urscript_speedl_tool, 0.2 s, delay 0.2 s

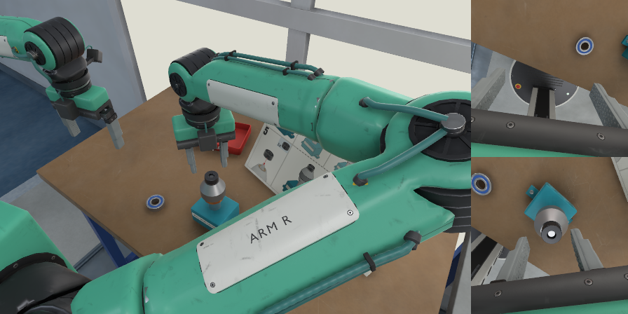R -68 469 461, 1 100 1, 97 -1 24, 54. L -315 437 519, 0 100 0, 93 0 -37, 110. Base. Camera 1480, -2 70 71, 100 2 0

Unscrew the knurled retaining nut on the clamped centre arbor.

speedl(in_tool([-0.001, 0.002, 0.029, 0.00, 0.00, 0.00]), a=5) # right
rq_move(130) # right
speedl(in_tool([0.000, 0.000, 0.000, 0.00, 0.00, 0.00]), a=5) # left
rq_move(0) # left
set_base([0.000, 0.000, 0.00])
